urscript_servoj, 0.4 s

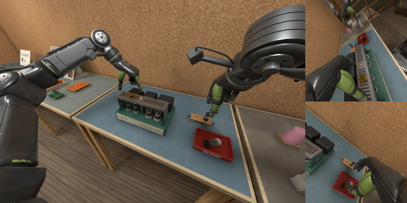R joints 124 36 -85 117 -91 100 -91, 409 -108 229, -1 0 -100, 98 -18 -1, 53, tips 15 13 124, 24 80 125, 7 81 125, -10 41 66, -21 39 59. L joints 110 49 -88 77 128 -87 -51, 497 223 201, 1 1 -100, -9 100 1, 69, tips 15 12 123, 15 -101 125, 6 -44 74, -10 -40 66, -22 -39 60. Torso joints 322. Camera 107 22 446, 78 19 -60, 24 -97 0
servoj([2.1566, 0.6266, -1.4826, 2.0441, -1.5939, 1.7526, -1.5851]) # right
rq_move(115) # right
set_thumb([0.015, 0.013, 0.124]) # right
set_index([0.024, 0.080, 0.125]) # right
set_middle([0.007, 0.081, 0.125]) # right
set_ring([-0.010, 0.041, 0.066]) # right
set_little([-0.021, 0.039, 0.059]) # right
servoj([1.9238, 0.8522, -1.5426, 1.3368, 2.2411, -1.5110, -0.8981]) # left
rq_move(71) # left
set_thumb([0.015, 0.012, 0.123]) # left
set_index([0.015, -0.101, 0.125]) # left
set_middle([0.006, -0.044, 0.074]) # left
set_ring([-0.010, -0.040, 0.066]) # left
set_little([-0.022, -0.039, 0.060]) # left
set_torso([0.322])

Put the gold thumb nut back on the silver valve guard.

set_middle([0.007, 0.082, 0.125]) # right
servoj([1.9679, 0.9627, -1.5589, 1.5651, 2.0813, -1.3147, -0.6620]) # left
rq_move(147) # left
set_thumb([0.015, -0.013, 0.124]) # left
set_index([0.015, -0.087, 0.125]) # left
set_middle([0.006, -0.043, 0.075]) # left
set_little([-0.021, -0.039, 0.060]) # left
